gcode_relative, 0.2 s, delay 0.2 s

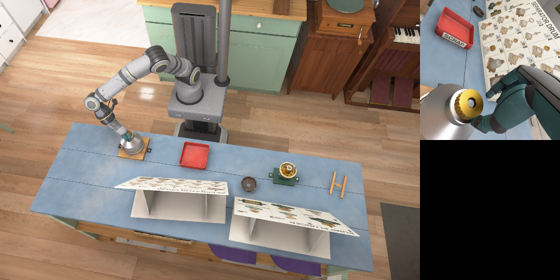R 401 -226 146, 0 0 -100, 53 85 0, 21, tips 12 15 104, 12 61 105, 6 37 62. Base. Camera 964 264 1203, -50 -9 -86, -16 99 -1

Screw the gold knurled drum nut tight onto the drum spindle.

G91 G1 X-20.1 Y-18.2 Z-0.2 A0.0 B0.0 C0.0 S21.1
M100 (thumb) 1.0 0.2 -0.4
